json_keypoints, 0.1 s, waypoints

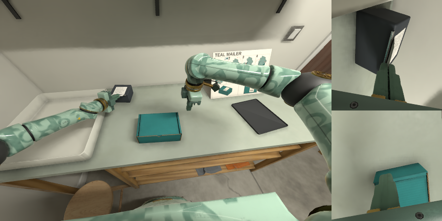R 482 -156 154, 0 0 -100, -100 3 0, 0. L 685 240 88, 87 -35 -36, 36 -5 93, 0. Base. Head -6 49. Camera 130 -8 548, 66 -7 -75, -10 -99 0
{"right": {"points": [482.3, -156.0, 274.2, 492.0, -156.6, 154.1, 472.1, -156.0, 154.2]}, "left": {"points": [580.4, 282.2, 131.1, 688.2, 240.0, 98.0, 680.8, 240.9, 78.9]}, "base": [0.0, 0.0, 0.000], "head": [-0.101, 0.849]}

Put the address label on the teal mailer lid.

{"right": {"points": [483.3, -155.5, 273.0, 493.3, -156.3, 153.0, 472.6, -155.6, 153.0]}, "left": {"points": [576.4, 282.4, 143.7, 683.5, 240.5, 107.8, 675.6, 241.4, 89.1]}, "base": [-0.5, 0.6, -0.001], "head": [-0.105, 0.849]}
